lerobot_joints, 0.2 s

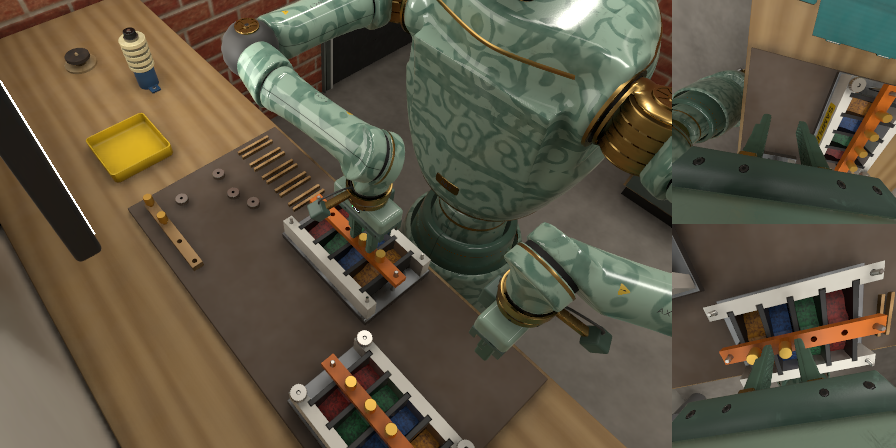R joints 100 11 -92 107 -126 107 62, 403 14 901, 0 0 -100, -1 -100 0, 30. L joints 110 67 -93 128 133 -112 7, 404 282 955, 0 0 -100, 100 0 0, 36. Torso joints 252. Base. Camera 737 325 1597, -37 -43 -82, -76 65 1
{"right_j1.pos": 100.0, "right_j2.pos": 11.4, "right_j3.pos": -92.4, "right_j4.pos": 107.1, "right_j5.pos": -125.9, "right_j6.pos": 106.8, "right_j7.pos": 62.3, "right_grip.pos": 27, "left_j1.pos": 109.9, "left_j2.pos": 67.4, "left_j3.pos": -92.6, "left_j4.pos": 127.8, "left_j5.pos": 132.6, "left_j6.pos": -112.4, "left_j7.pos": 7.1, "left_grip.pos": 33, "t1.pos": 251.9, "forward.pos": 0.0, "left.pos": 0.0, "turn_left.pos": 0.0}

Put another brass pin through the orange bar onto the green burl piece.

{"right_j1.pos": 100.7, "right_j2.pos": 11.6, "right_j3.pos": -91.9, "right_j4.pos": 107.4, "right_j5.pos": -125.4, "right_j6.pos": 107.3, "right_j7.pos": 62.2, "right_grip.pos": 27, "left_j1.pos": 109.9, "left_j2.pos": 67.4, "left_j3.pos": -92.6, "left_j4.pos": 127.8, "left_j5.pos": 132.6, "left_j6.pos": -112.4, "left_j7.pos": 7.1, "left_grip.pos": 33, "t1.pos": 251.9, "forward.pos": -0.1, "left.pos": 0.0, "turn_left.pos": 0.0}
